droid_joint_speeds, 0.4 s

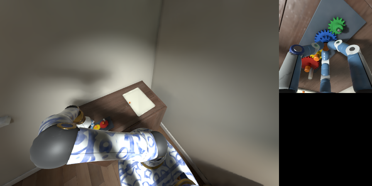R joints -74 47 -47 105 46 48 -1, 418 293 57, 1 0 -100, 100 8 1, 9, tips 0 -12 145, 12 6 145, -10 6 145. Torso joints 533. Base. Camera 7 111 755, 57 -34 -75, -51 -86 0

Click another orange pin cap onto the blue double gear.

[0.02, 0.03, 0.03, 0.00, 0.02, -0.02, -0.01, 1.00, 0.000, 0.000, 0.000, 0.000, 0.000, 0.000, 0.000, 0.000, 0.000, 0.000, 0.000, 0.000, 0.000]
